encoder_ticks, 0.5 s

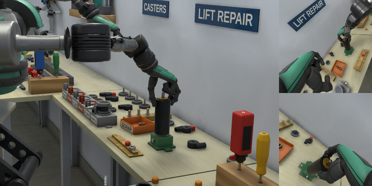R joints 100 1 -99 77 60 -60 62, 549 168 156, 3 1 -100, 91 42 3, 44, tips 16 17 124, 24 76 125, 7 77 125, -10 43 56, -22 41 51. L joints 67 127 -50 136 112 -46 10, 361 366 294, 4 -10 -99, -99 11 -5, 22, tips 17 -21 107, 17 -72 107, 7 -43 74, -10 -40 66, -21 -39 59. Torso joints 223. Camera 444 -1297 535, 2 97 -23, 100 -1 2
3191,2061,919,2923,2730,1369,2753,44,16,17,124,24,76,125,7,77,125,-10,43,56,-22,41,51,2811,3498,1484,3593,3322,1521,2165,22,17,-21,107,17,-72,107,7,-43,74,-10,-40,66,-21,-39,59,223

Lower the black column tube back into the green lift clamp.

3192,2061,920,2925,2731,1366,2753,47,16,15,124,24,78,125,7,78,125,-10,44,56,-21,41,52,2812,3499,1485,3594,3323,1521,2165,22,17,-20,107,16,-73,107,7,-43,74,-10,-40,66,-21,-39,58,223
